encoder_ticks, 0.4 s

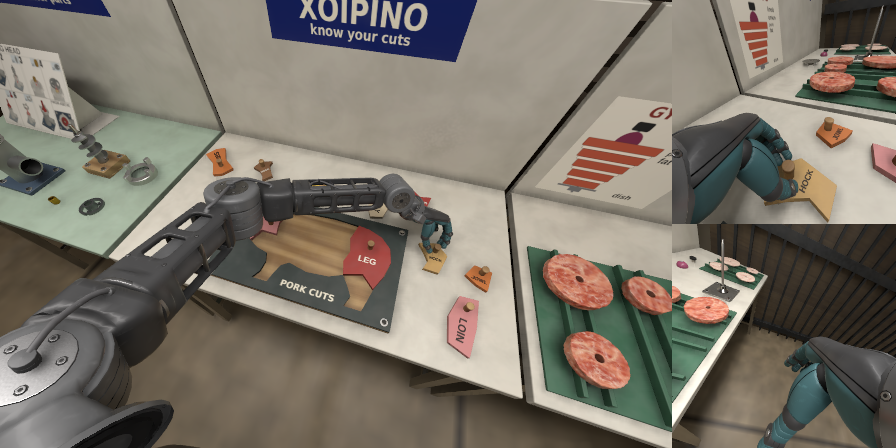R joints 14 125 -5 143 88 -81 131, 360 -388 247, 15 12 -98, 21 -97 -9, 96, tips 15 -12 123, 21 106 124, 4 106 125, -13 107 122. L joints 67 35 -78 71 90 -40 16, 664 93 35, -16 -43 -89, -94 35 0, 27, tips 15 -25 125, 24 -67 126, 6 -68 125, -10 -40 66. Torso joints 290. Base. Head 43 55. Camera 213 50 644, 42 40 -82, 69 -73 0
2211,3473,1987,3674,3048,1130,3541,96,15,-12,123,21,106,124,4,106,125,-13,107,122,2809,2441,1156,2861,3069,1595,2235,27,15,-25,125,24,-67,126,6,-68,125,-10,-40,66,290,0,0,2048,2541,2670

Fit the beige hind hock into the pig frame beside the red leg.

2212,3473,1987,3674,3048,1130,3541,96,15,-12,123,21,106,124,4,106,125,-13,107,122,2807,2439,1155,2861,3066,1597,2237,11,15,-34,125,24,-57,126,6,-60,125,-10,-40,65,290,0,0,2048,2542,2670
